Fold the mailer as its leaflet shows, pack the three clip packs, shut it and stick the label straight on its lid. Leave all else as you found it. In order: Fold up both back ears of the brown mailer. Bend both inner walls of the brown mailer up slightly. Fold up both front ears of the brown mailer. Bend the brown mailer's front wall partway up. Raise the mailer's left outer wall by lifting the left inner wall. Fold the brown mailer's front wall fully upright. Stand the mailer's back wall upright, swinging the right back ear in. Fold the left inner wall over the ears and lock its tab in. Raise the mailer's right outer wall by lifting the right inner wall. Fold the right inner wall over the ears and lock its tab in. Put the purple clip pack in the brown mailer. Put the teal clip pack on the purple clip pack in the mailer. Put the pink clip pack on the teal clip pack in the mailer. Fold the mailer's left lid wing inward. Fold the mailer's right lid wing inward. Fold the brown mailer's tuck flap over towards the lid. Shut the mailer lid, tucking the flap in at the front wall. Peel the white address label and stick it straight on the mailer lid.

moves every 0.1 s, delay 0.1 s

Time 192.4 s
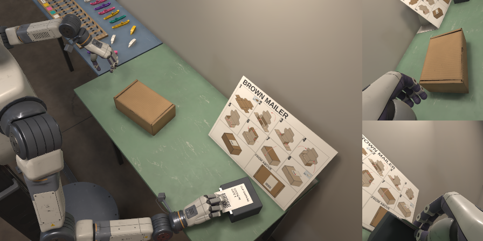C554 R531765356586542529540409514000t515542624i524555626m506555625r490540563l479539557e405743323 L415746496499600495400500509040t515480625i521426625m504426625r488425622l473423609e311715507

R501501500m500493496
R501498500r500500497
R501494500r500500497l500500498
R502488501l500500498
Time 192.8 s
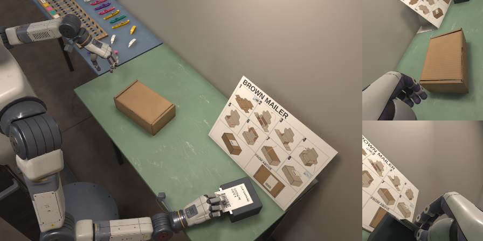C554 R531765356586542529540409514000t515543624i524554626m506554624r490540561l479540554e405743323 L415746496499600495400500509040t515480625i521426625m504426625r488425622l473423609e311715507

R502481501
R501474500r500501498l500501498
R500470499500500501500
R499466499
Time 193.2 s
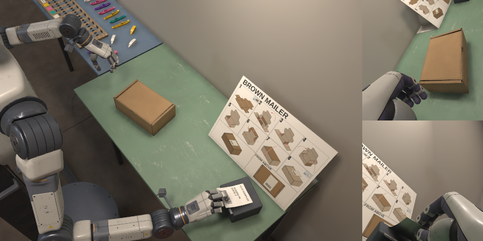C554 R531758356586543529541410514000t515544624i524553626m507555624r491540558l479540552e404742321 L415746496499600495400500509040t515480625i521426625m504426625r488425622l473423609e311715507

R498466500499500501500m499492496r499501499l500501499
R498471500499500501500
R499479499
R500489500500500501500r500502499
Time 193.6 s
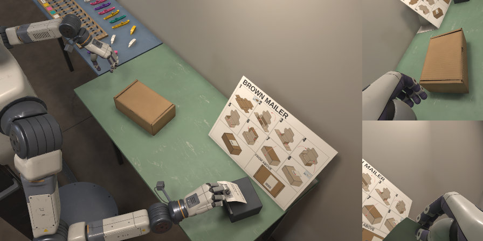C554 R531744356585545529542411515000t515544624i524553626m506555624r490541556l478542551e402739316 L415746496499600495400500509040t515480625i521426625m504426625r488425622l473423609e311715507

R500496500
hold
hold
hold
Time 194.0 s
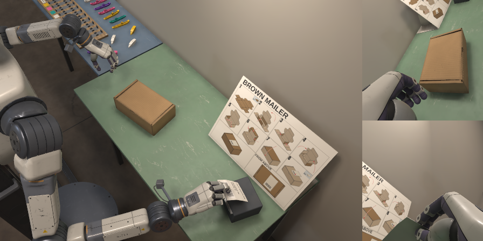C554 R531741356584546529543411515000t515544624i524553626m506555624r490543556l478542551e402739315 L415746496499600495400500509040t515480625i521426625m504426625r488425622l473423609e311715507

hold
hold
hold
R501501499
hold
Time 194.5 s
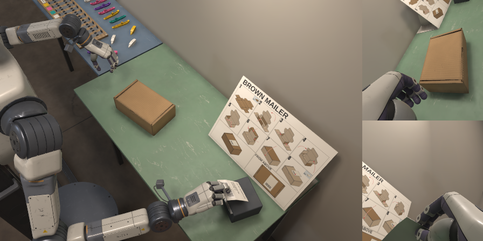C554 R531741356584546529543411515000t515544624i524553626m506555624r490543556l478542551e402739315 L415746496499600495400500509040t515480625i521426625m504426625r488425622l473423609e311715507

R500500500
hold
hold
Re501498497
Re502496493
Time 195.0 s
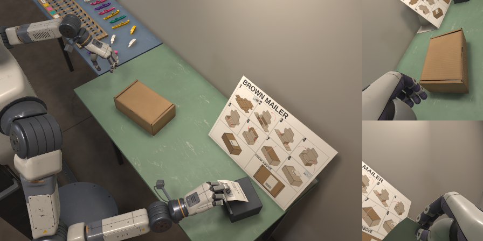C554 R531741356584546529543411515000t515544624i524553626m506555624r490543556l478542551e402739315 L415746496499600495400500509040t515480625i521426625m504426625r488425622l473423609e311715507

Re503495491
Re503494491
Re503494491
Rt503513495e504494490
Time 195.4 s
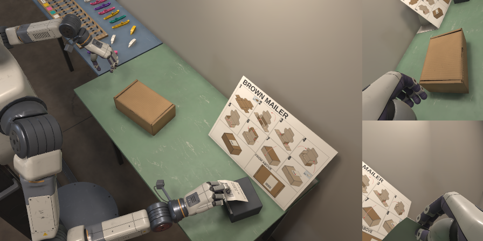C554 R531741356584546529543411515000t515544624i524553626m506555624r490543556l478542551e403737312 L415746496499600495400500509040t515480625i521426625m504426625r488425622l473423609e311715507

Re504493489
Re505492488
Re506490486
Re508488484
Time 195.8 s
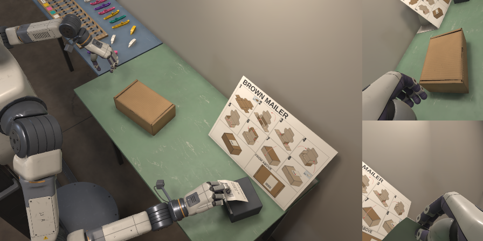C554 R531741356584546529543411515000t515543624i524553626m506555624r490543556l478542551e405734307 L415746496499600495400500509040t515480625i521426625m504426625r488425622l473423609e311715507

Re510486482
Re512483481
R500499500e515480479
Re518477478
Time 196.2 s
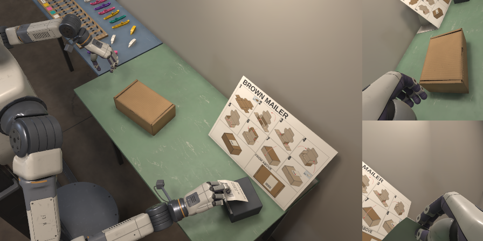C554 R531741356584546529543411515000t515543624i524553626m506555624r490543556l478542551e409728300 L415746496499600495400500509040t515480625i521426625m504426625r488425622l473423609e311715507

Re522474478
Re525470478
Re528469481
Re531467484
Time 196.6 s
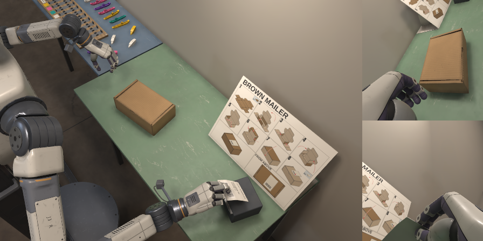C554 R531741356584546529543411515000t515543624i524553626m506555624r490543556l478542551e418716290 L415746496499600495400500509040t515480625i521426625m504426625r488425622l473423609e311715507

Re533466487
Re535466491
R500501501e535467495
R495500508500498499500e524480500 L503500499501501500500
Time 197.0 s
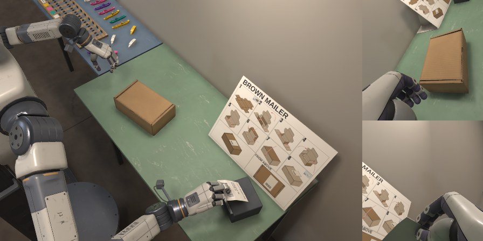C554 R531741356584546529543411515000t515543624i524553626m506555624r490543556l478542551e432701284 L415746496499600495400500509040t515480625i521426625m504426625r488425622l473423609e311715507

R488500516501495498500e509496502 L506500498501503500500
R480500528502492497500e502507504 L507500497501504499500
R474501537503489496500e501513506 L507500497502504499500
R469501544504486495500e501517509 L509500497502506499500
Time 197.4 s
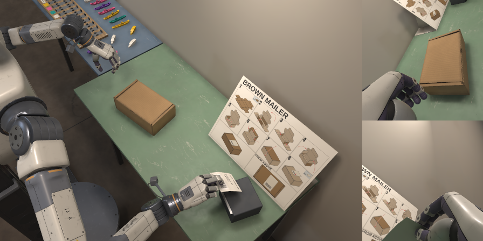C554 R524741365583542537539409516000t515543624i524553626m506555624r490543556l478542551e438698285 L417746495500600496401500514040t515480625i521426625m504426625r488425622l473423609e314716507

R467501547504485494500e500519510 L512500496502507499500
R466501549504485495500e501521512 L514500496503507499500
R466501549503486495500e501522513 L514500496503508499500
R466501549502487496500 L515500495503509498500
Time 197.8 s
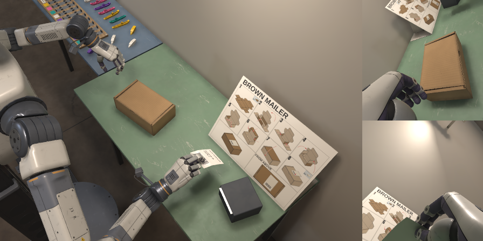C554 R509741386576533556528406518000t515543624i524553626m506555624r490543556l478542551e438706289 L423746494501600501403501524040t515480625i521426625m504426625r488425622l473423609e319717508

R466501549502488497500 L515500495503509498500
R466500549501489498500 L516499495503509498500
R466500550500491499500 L516500495504509498500
R466500550499493500500 L516500495504509498500
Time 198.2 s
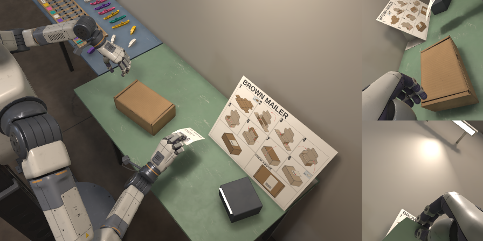C554 R494741408568528568520404520000t515543624i524553626m506555624r490543556l478542551e437717296 L430746492504600505407502537040t515480625i521426625m504426625r488425622l473423609e327719508

R465500550499494501500e490528526 L516500495503509499500
R466499549498496502500e487528529 L515500495503509499500
R466499550497497503500 L514500495503508498500
R465499551496498503500 L513500496503508498500
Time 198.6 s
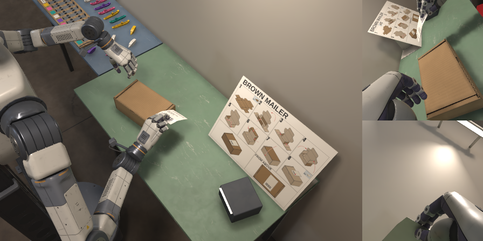C554 R479741429562531572521405523000t515543624i524553626m506555624r490543556l478542551e432730308 L436746490507599509413501550040t515480625i521426625m504426625r488425622l473423609e335719508

R465499551495499503500 L513499496503508498500
R467499547495500504500e465526542 L510500497502506499500
R470499544496500504500e467520542 L508500497501504499500
R476500536497499503500 L507500498501504499500
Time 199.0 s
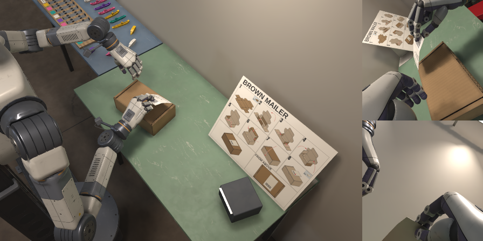C554 R466741448560538570525408529000t515543624i524553626m506555624r490543556l478542551e417743326 L441746489510599512418501558040t515480625i521426625m504426625r488425622l473423609e341719508

R482500526498499502500 L507500498502504499500
R490499514 L505500498
L502500499500501500500
hold
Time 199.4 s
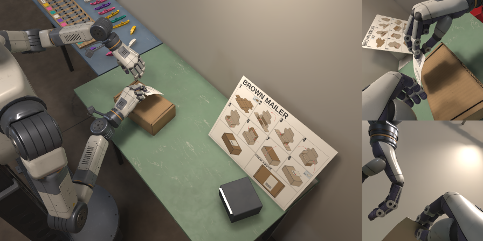C554 R457741460559542569527409532000t515543624i524553626m506555624r490543556l478542551e408747337 L444746488511598514421501562040t515480625i521426625m504426625r488425622l473423609e343719508

hold
R500505500501501501500
R500510500501502502500
R500514500502502503500
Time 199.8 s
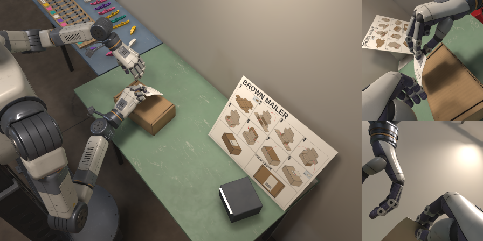C554 R457742460559542569528409531000t515543624i524553626m506555624r490543556l478542551e408748338 L444746488511598513422501562040t515480625i521426625m504426625r488425622l473423609e343719508

R500515500
R499514499501501501500
R498513497 L501501499
R496511495 L508503493
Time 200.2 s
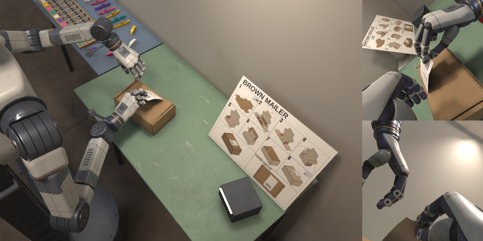C554 R457748460559542568531409529000t515543624i524553626m506555624r490543556l478542551e409748338 L444746488511598513422501562040t515480625i521426625m504426625r488425622l473423609e343719508

R495511494 L517507485
R496512494 L527511477
R496513495 L534514471
R497513496 L536515469
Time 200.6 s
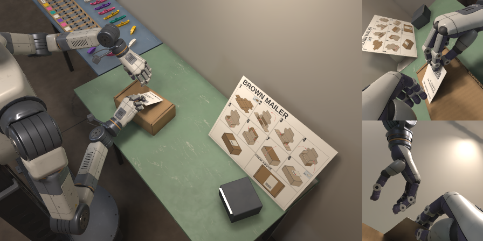C554 R455753458559542568531409529000t515543624i524553626m506555624r490543556l478542551e410747336 L451749482511599513422501562040t515480625i521426625m504426625r488425622l473423609e350721505

R498513497 L534516470
R499511498 L522517480
R498508499t503512496i498489496m499491496 L510518491
R499505500 L502518498
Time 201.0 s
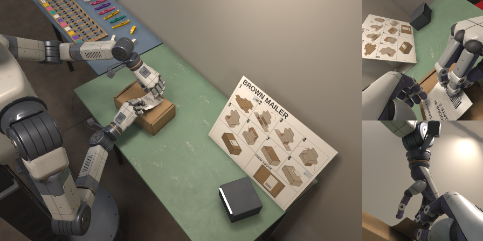C554 R454758456559542568531409529000t515543624i524553626m506555624r490543556l478542551e411747335 L465755471511599513422500562040t515480625i521426625m504426625r488425622l473423609e364724497

L500516500
R500500500 L500512501
Rt503514494i497492496m500492495 L500508500
hold
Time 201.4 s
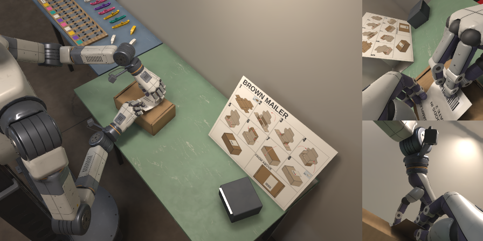C554 R454759456559542568531409529000t515542624i525552626m506554625r490543556l478542551e412747335 L465761470512598513422501562040t515481625i521426625m504426625r488425622l473423609e363725495

hold
Li501499501
hold
Rt502510497i498493498m499494497 Li501498501
Rt501503499i499498499m500498499
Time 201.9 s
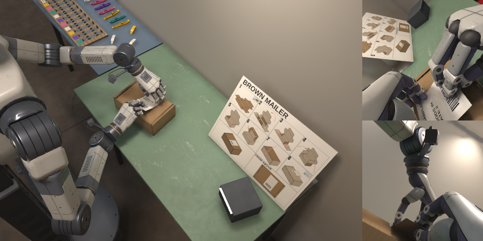C554 R454759456559542568531409529000t515542624i525552625m507554624r490543556l478542551e412747335 L465761470512598513421501562040t515482625i521427625m504426625r488425622l473423609e363725495

Rt500499500i500501500m500501500
Rt500497500i500504500m500503500 Lt500498499i500497500
Rt500495500i501506500m500505500
Rt500489500i500510500m500509501r500498504l500498504 Li500496500
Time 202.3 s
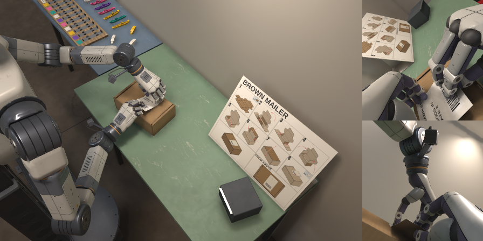C554 R454759456559542568531409529000t515540624i525554625m507555624r490543556l478542551e412747335 L465761470512598513421501562040t515482624i521427625m504426625r488425622l473423609e363726495

Rt500489500m500506501r500499503l500499503 Lt500497500i500496501
Rt500490500i499505500m500504501r500498507l501498506 Lt500498500i500498501
Rt501494499r500499504l500499503 Lt500495500i500501500m500501500
Lt501490499i500504500m500503500
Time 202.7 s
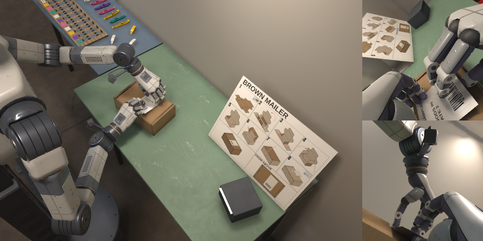C554 R454759456559542568531409529018t515530624i524563625m507562625r490541560l478540554e412747335 L465761470512598513422502562040t515481624i521427625m504426625r488425622l473423609e363726495

Rr500500502l500500502
R499501499t500496501r500500502 Lt501492499
R499500499r500500502 Lt500499500i500501500m500499500
R499500500r500500502l501500502 Lt500503501i500499500
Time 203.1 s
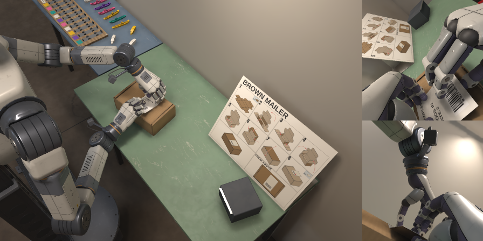C554 R454759456559542568531409529019t516529623i524564625m507563625r490540564l478539558e412747335 L466761469512598513422502562029t516473623i521429625m504428625r488425622l473423609e363726495

R500499500t500498501r500500502 Lt500504501
R500499500t500499501 Lt500505501
R500499500 Lt500506501i500499501m500499500
R501498501t500501500 Li500498501
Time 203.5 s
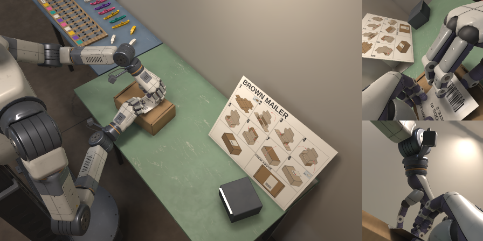C554 R454758456559542568531410529022t515527624i524564625m507563625r490540566l479539559e411747335 L466762469512598513422502562030t516472623i521428625m504427625r488425622l473423609e363726495

R500498500t500502500 Lt500506501
R499499498t500503500 Lt500505501
R497500496
R494500493t499503499
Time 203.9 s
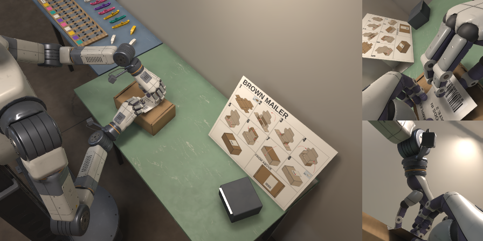C554 R454757456559542568531410529021t515527625i524564625m507563625r490540566l479539560e411747334 L466761469512598512422502562033t515475623i521428625m504426625r488425622l473423609e363726495

R491499490t499503499e499497489
R491499490
R493500492
R495501493
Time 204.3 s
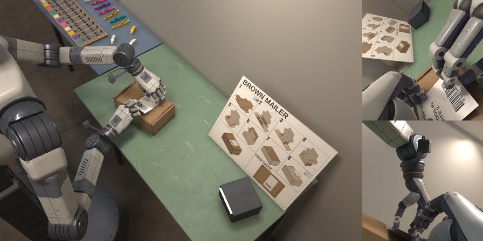C554 R450757452559542568531410529018t515530624i524564625m507563625r490540566l479539560e410746330 L465761469512598513422502562033t515476624i520428625m504426625r488425622l473423609e363726495

R496501495
R498501498
hold
hold
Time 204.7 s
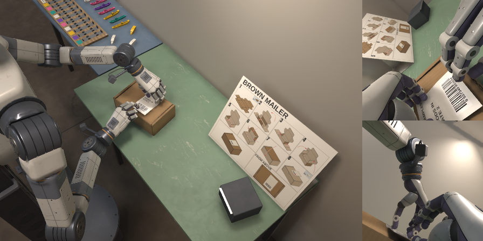C554 R448757449559542568531410529018t515531624i524564625m507563625r490540566l479539560e409745328 L465761469512598513422502562033t515476624i520428625m504426625r488425622l473423609e363726495

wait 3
R501501502
hold
hold
R501500501
hold
R504496498t500488500i500511500m499512500
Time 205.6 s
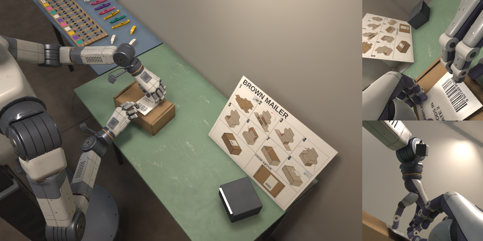C554 R448757450559542568531409529018t515531624i524564625m507563625r490540566l479539560e409745328 L465761469512598513422502562033t515476624i520428625m504426625r488425622l473423609e363726495

R509487492t500479500i500520500m499519500
R519481485i500519500m500519500
R532478479
R544480476e523488477
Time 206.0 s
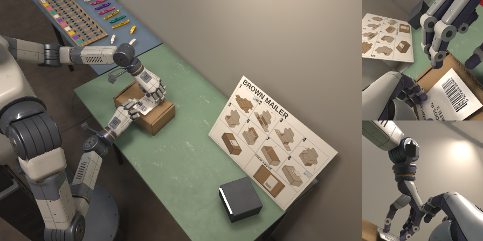C554 R453752446559542568531410529051t515514625i524581626m506580626r490540566l479539560e410743324 L465761469512598513422502562033t515476624i521428625m504426625r488425622l473423609e363726495

R554485475e532486478
R557490476e534485481
R555491478e532484483
R546493482
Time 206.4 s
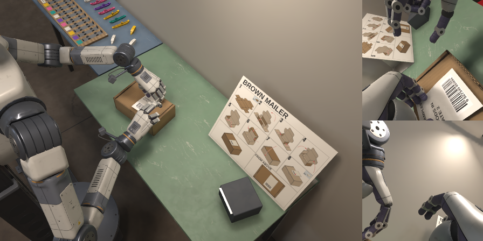C554 R474745436559542569531410529060t515509624i524584625m507584626r490540566l479539560e423737315 L465761469512598513422502562034t515476624i520428625m504426625r488425622l473423609e363726495

R536494486
R522497491
R509500496
hold
